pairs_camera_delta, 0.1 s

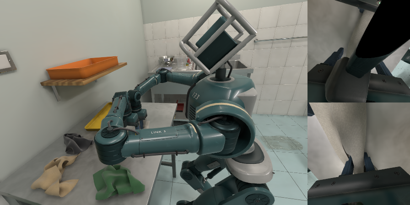R -90 152 863, 9 90 42, -96 -4 29, 28. L -127 168 748, 10 90 42, 96 3 -29, 88. Base. Camera 1330, -10 -90 -42

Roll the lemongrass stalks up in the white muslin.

R: position x=+0 y=+0 z=+0 grip=-1 | L: position x=+0 y=+0 z=+0 rotation rx=-0.1 ry=+0.1 rz=-0.3 | base forward=+0 left=+0 turn_left=+0.0
